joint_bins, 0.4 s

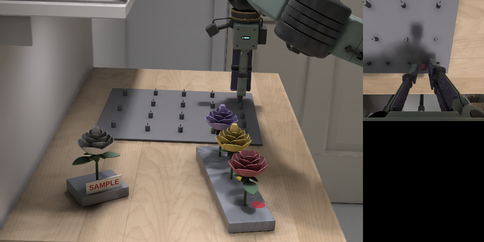R joints -40 110 76 121 66 91 -83, 575 -166 898, 0 0 -100, -2 -100 0, 24. Torso joints 574. Base. Camera 702 1134 1327, 0 -93 -37, -100 -1 3

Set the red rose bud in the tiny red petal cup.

128 128 128 128 128 128 128 22 128 128 128 128
